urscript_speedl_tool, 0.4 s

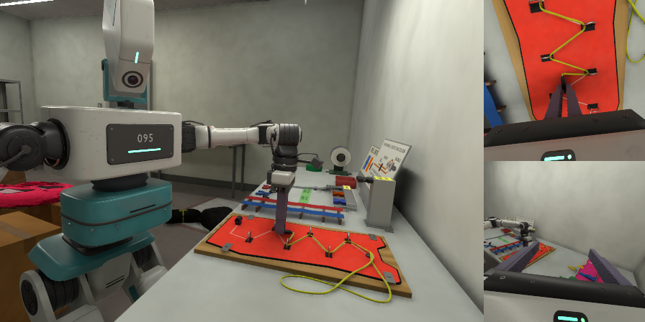R -314 -47 268, 97 11 20, 20 3 -98, 128. L 121 296 714, -1 100 -1, -30 -1 -95, 11. Base. Camera 1131, 1 16 99, 100 -5 0

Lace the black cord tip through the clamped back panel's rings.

speedl(in_tool([0.000, 0.000, 0.000, 0.00, 0.00, 0.00]), a=5) # right
rq_move(0) # right
speedl(in_tool([-0.004, -0.070, 0.008, 0.00, 0.00, 0.00]), a=5) # left
rq_move(255) # left
set_base([0.000, 0.000, 0.000])
